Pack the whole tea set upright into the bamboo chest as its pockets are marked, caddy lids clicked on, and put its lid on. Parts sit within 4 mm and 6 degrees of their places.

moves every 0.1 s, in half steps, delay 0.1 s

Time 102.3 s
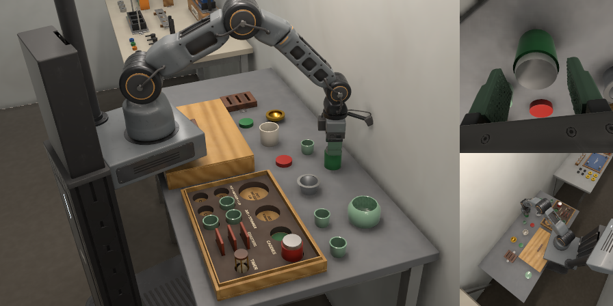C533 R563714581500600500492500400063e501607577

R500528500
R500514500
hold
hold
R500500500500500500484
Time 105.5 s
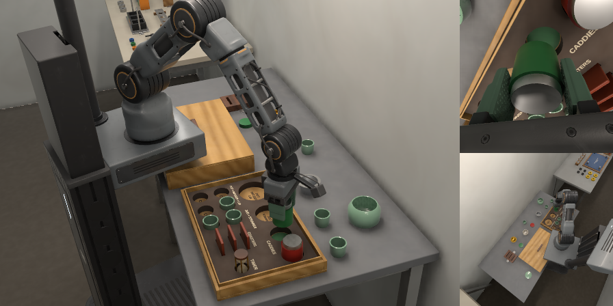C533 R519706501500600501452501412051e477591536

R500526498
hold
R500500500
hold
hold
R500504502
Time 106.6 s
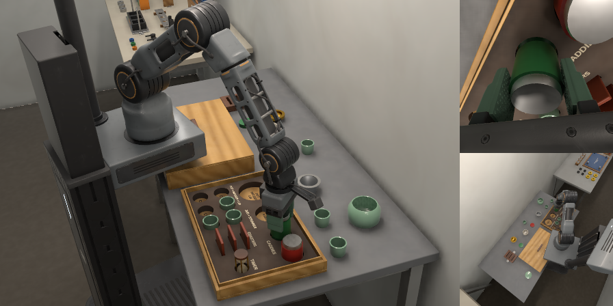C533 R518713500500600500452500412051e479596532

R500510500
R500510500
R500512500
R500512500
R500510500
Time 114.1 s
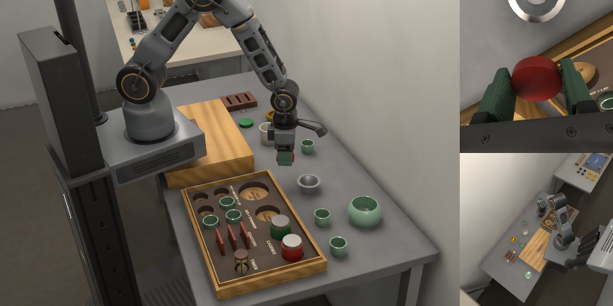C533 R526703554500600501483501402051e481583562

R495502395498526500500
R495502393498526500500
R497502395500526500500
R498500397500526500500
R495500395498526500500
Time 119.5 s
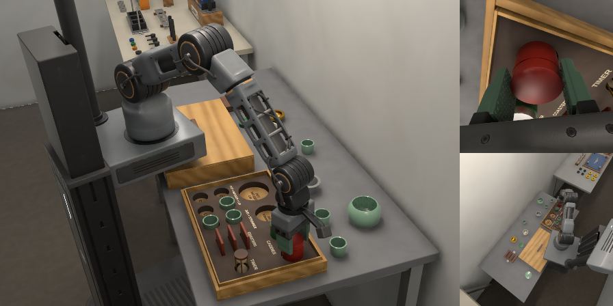C533 R525713481500600499431500428057e480606524

hold
hold
hold
R498492502
R498482502
R500476502
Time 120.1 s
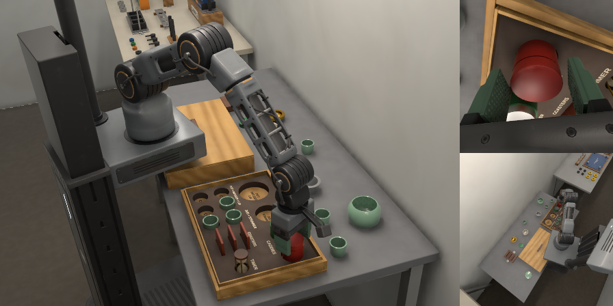C533 R524712481500600499431500428065e480605524

R502476500502500502500
R502484500
R502496498500500500500
R500500500
hold
hold
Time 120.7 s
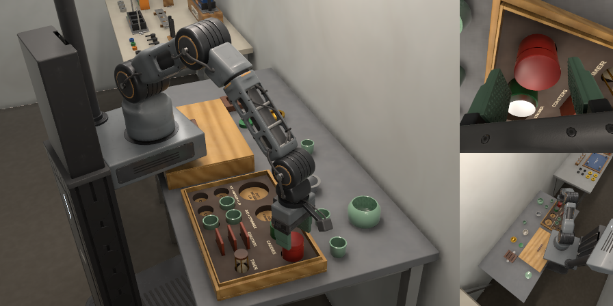C533 R525708481500600500431500428065e479603525

R500500500500500500460
R500500500500500500460
R500500500500500500460
hold
R500500500500500500462
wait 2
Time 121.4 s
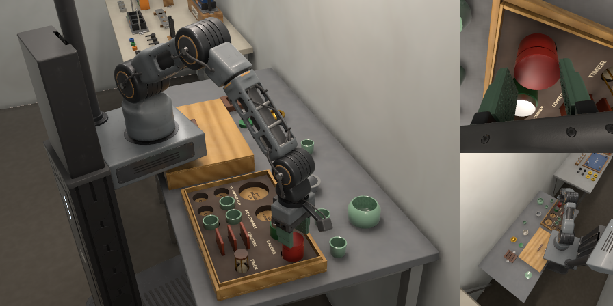C533 R525708481500600500431500428044e479603525

hold
hold
hold
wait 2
R500510500
R500518500
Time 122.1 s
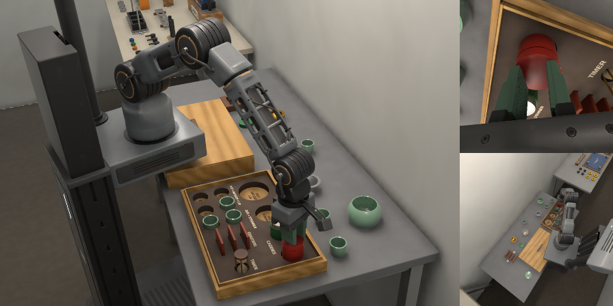C533 R525709481500600500431500428024e479603525

R500520500
R500522500
R500528500
R500534500
R500538500
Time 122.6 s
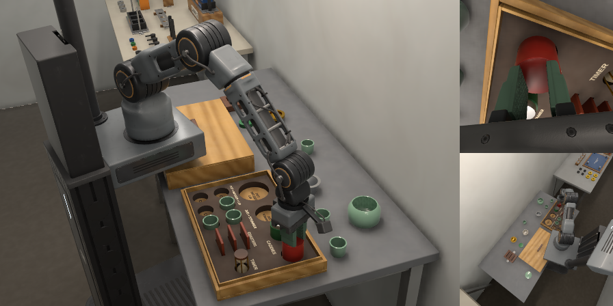C533 R525710481500600499431500428024e479605525

R500542500
hold
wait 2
R500540500
R500530500
R500520500
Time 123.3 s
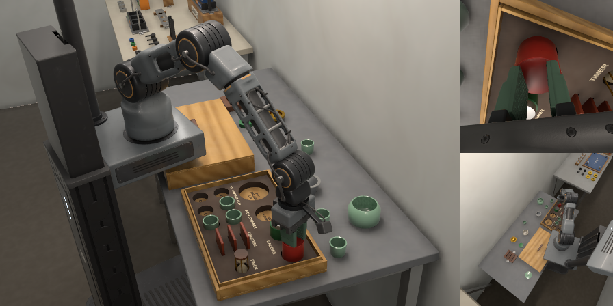C533 R525710481500600500431500428024e480605524

R500508500
R500500500
R500498500
hold
R500498500
hold
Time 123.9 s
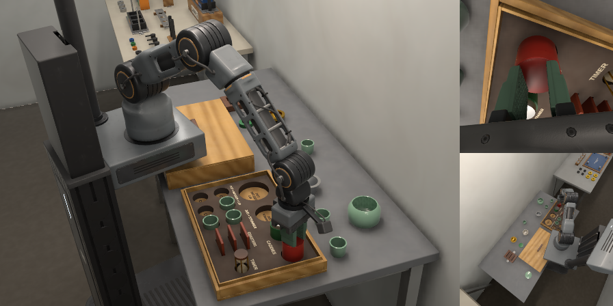C533 R525710481500600500431500428024e479604525

R500498502
R498488511
R496478525500496500500
R493480556500490500500
R489490585500484500540
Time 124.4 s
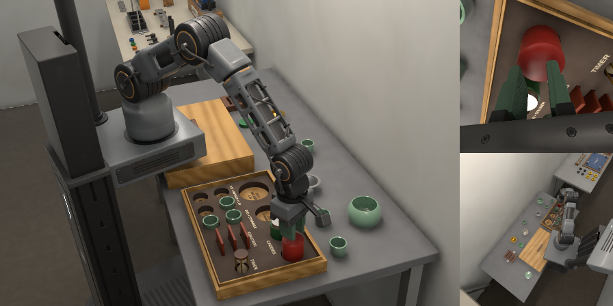C533 R524707485500600500432500426024e478601527

R486498603500478500500
R483500608500474500500
R484500612500472500500
R484500612502470502500
R484500612502470502500
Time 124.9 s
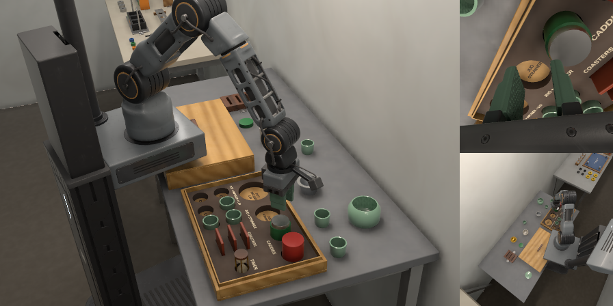C533 R519706516500600500453500412041e478587543

R484500612500472500500
R484500614500472500500
R484500614502470500500
R484500612502470500500
R484500612500472500500
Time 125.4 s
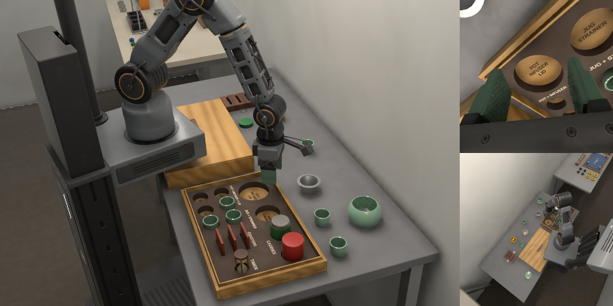C533 R515706544500600500476500403064e477582555

R484500614500472502500
R486500614502470502500
R485500612502470500500
R485500612502470500500
R484500614502472500500
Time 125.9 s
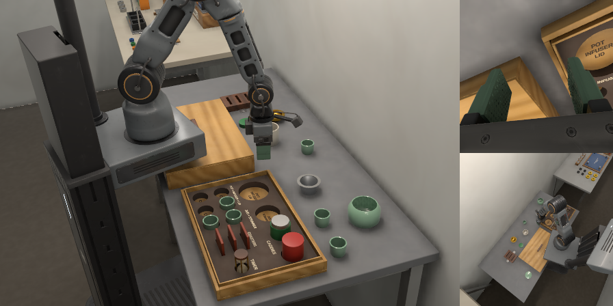C533 R510706574500600499503499400064e476579571

R486502614500472500500
R486502614500470500500
R486500616502470502500
R486500616502472502500
R484500616502472500500
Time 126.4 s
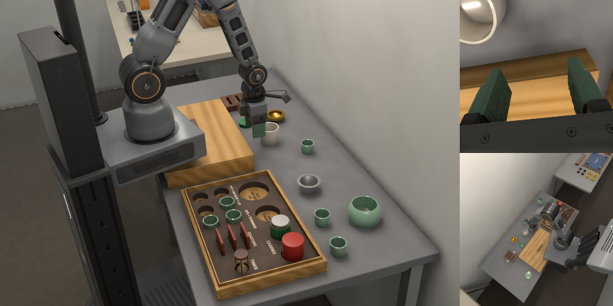C533 R505706607500600499533500405064e473579592

R486502614502470500500
R486506614500470502500
R486514614500472502500
R485522612502472500500
R488538603502474500500
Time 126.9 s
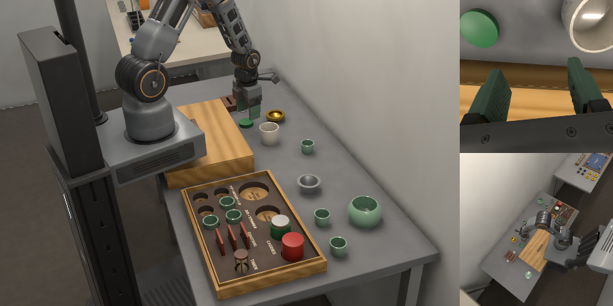C533 R500709637500600500557499418064e470585609

R490554587500480500500
R495556556500490500500
R498548527502496500500
R501528508
hold
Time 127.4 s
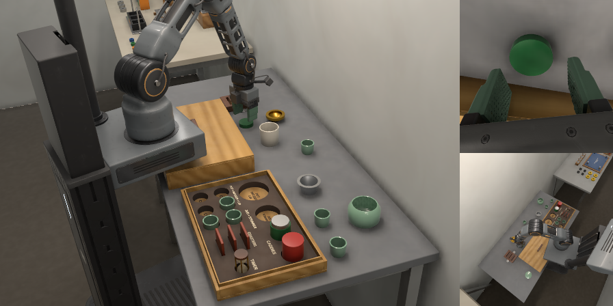C533 R498720649500600499565499424064e473595620

R500500502
hold
R500504502
R503520506
R504536510
R501538508
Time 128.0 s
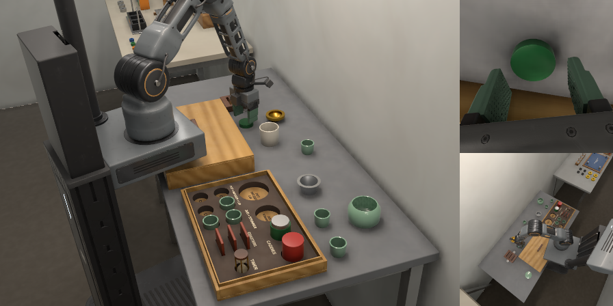C533 R498722650500600500564500424064e474597621

R501530504
R500516500
hold
hold
R500498500500500500460
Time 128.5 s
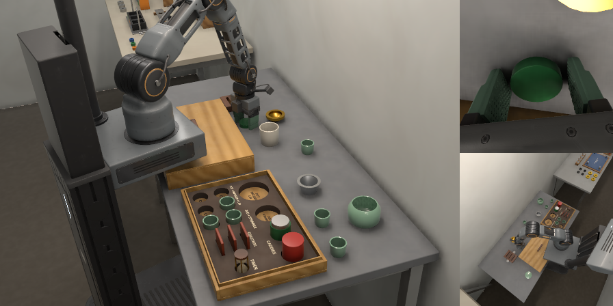C533 R498729651500600500564500424064e476602624

R500500500500500500460
R500500500500500500460
hold
R500500500500500500460
R500500500500500500490
R500500500500500500490
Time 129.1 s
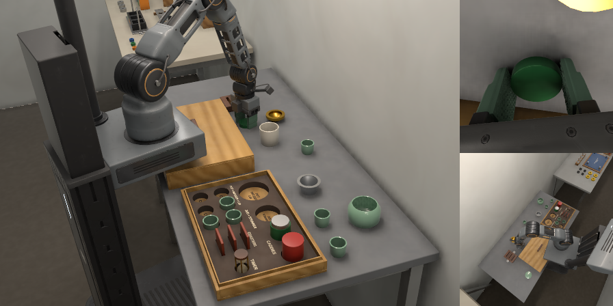C533 R498729651500600500564500424050e476602624

R500500500500500500490
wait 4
R500474498
R501446492500502500500
R502424475500510500500
R505416455500518502500
R509422430500524502500
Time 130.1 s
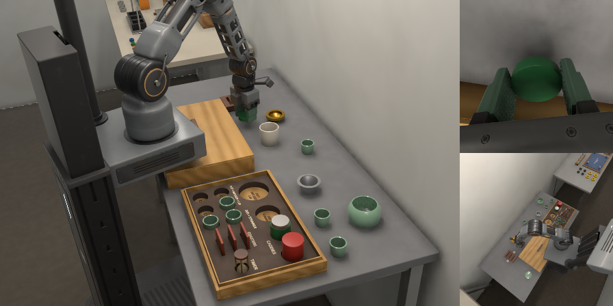C533 R499716648500600500561500420050e471590615

R510440409500528500500
R512462397498532500500
R511478393498532500500
R513488389498532500500
R512496387498532500500
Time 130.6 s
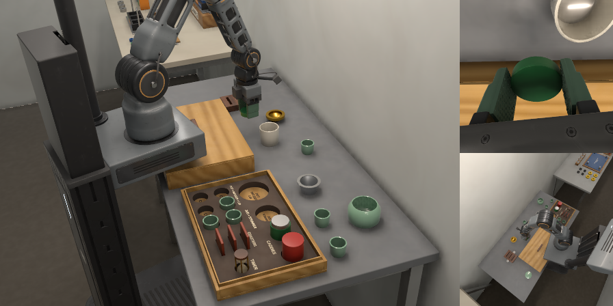C533 R502704623500600501537501407050e470579598

R512500385498532500500
R512502387498532500500
R514500386500532500500
R514500386500532498500
R512502387498532498500
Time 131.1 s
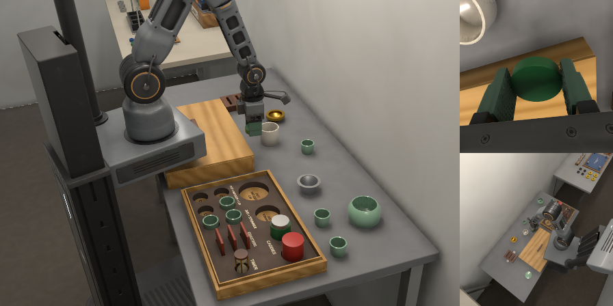C533 R505704595500600501511501401050e472577585

R512502387498532500500
R512502387498532500500
R514502384498532500500
R514502384498530500500
R512502385498532500500
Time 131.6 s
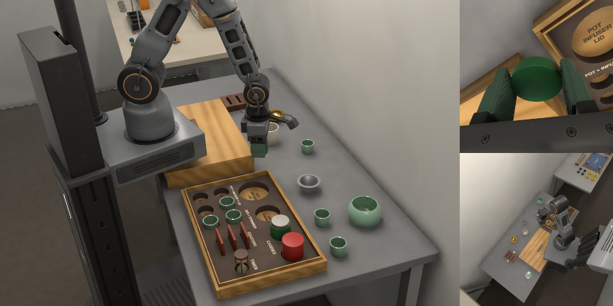C533 R508704566500600501481501402050e473577568

R512502387498532500500
R514502386498532500500
R514502386500532500500
R514502384500532500500
R512502387498530500500
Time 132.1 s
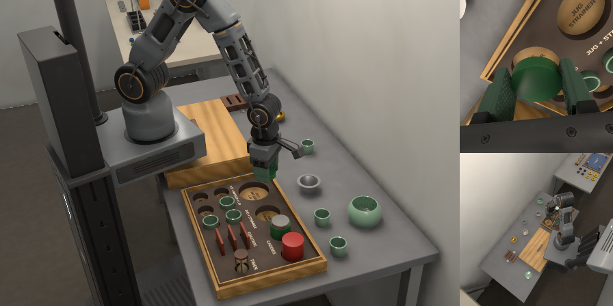C533 R512704536500600501453501412050e474580552

R512504387498530500500
R513508389498528500500
R512512397500522500500
R508516422500512500500
R506518448498506500500
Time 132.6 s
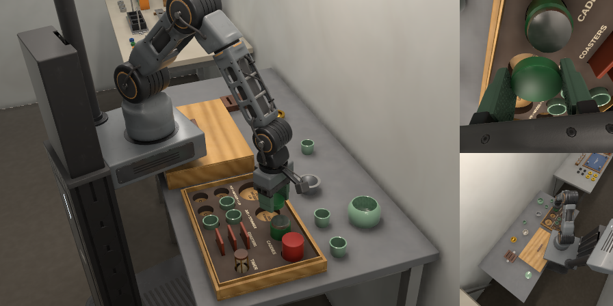C533 R516705506500600501432500426050e475588538

R504514475
hold
R500500500
hold
hold
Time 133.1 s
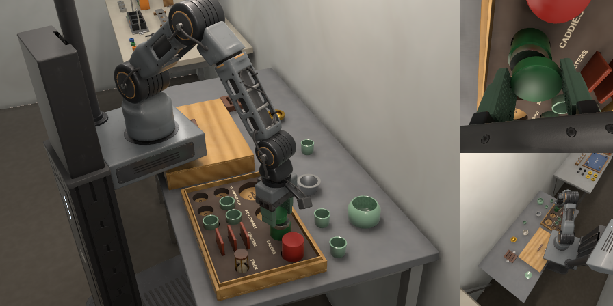C533 R516708499500600500430500428050e476592534

hold
R502502500
R506504501
R511506502
R511506502
R508506501
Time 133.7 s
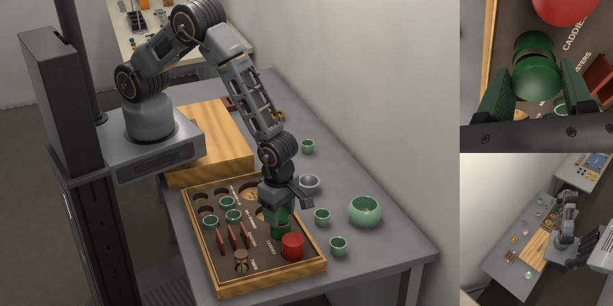C533 R518708500500600500431500428050e477593534

R504508499
R500510500
R500512500
R500512500
R500512500
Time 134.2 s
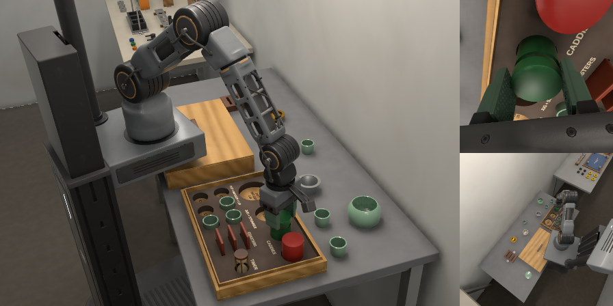C533 R519711500500600500431500428050e478595533

R500510500
R500510500
R500512500
R500514500
R500520500
